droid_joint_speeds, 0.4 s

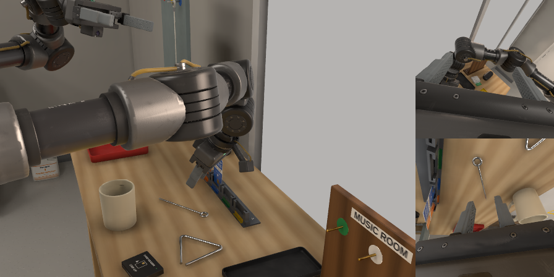R joints 92 3 -102 54 -67 36 25, 592 9 103, -24 44 -86, -85 -53 -4, 36. L joints 79 38 -33 137 -61 -16 -46, 473 59 459, 49 -87 -12, -84 -50 22, 110. Torso joints 693. Camera 201 -789 586, 43 81 -40, 88 -47 -1

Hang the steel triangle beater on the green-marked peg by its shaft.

[-0.13, -0.11, -0.07, -0.23, 0.06, 0.07, 0.00, 0.67, 0.00, 0.00, 0.00, 0.00, 0.00, 0.00, 0.00, 0.00, 0.000]
